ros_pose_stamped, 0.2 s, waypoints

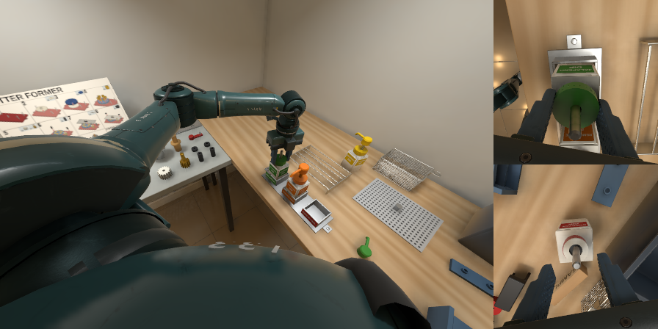R 444 -587 159, 1 0 -100, 93 37 1, 49. L 524 180 113, -1 0 -100, 78 -63 -1, 45. Base. Camera 96 45 540, 57 38 -73, 55 -83 0
right_pose: {position: {x: 0.4440, y: -0.5866, z: 0.1592}, orientation: {x: 0.562, y: 0.827, z: 0.003, w: 0.003}}
right_gripper: {position: 0.0488}
left_pose: {position: {x: 0.5239, y: 0.1803, z: 0.1127}, orientation: {x: -0.902, y: -0.431, z: 0.005, w: 0.000}}
left_gripper: {position: 0.0452}
base: {forward: 0.0000, left: 0.0000, turn_left: 0.000}

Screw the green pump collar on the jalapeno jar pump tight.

right_pose: {position: {x: 0.4440, y: -0.5866, z: 0.1702}, orientation: {x: 0.614, y: 0.789, z: 0.002, w: 0.003}}
right_gripper: {position: 0.0763}
left_pose: {position: {x: 0.5244, y: 0.1794, z: 0.1127}, orientation: {x: -0.979, y: -0.204, z: 0.005, w: 0.002}}
left_gripper: {position: 0.0402}
base: {forward: -0.0001, left: -0.0001, turn_left: 0.000}
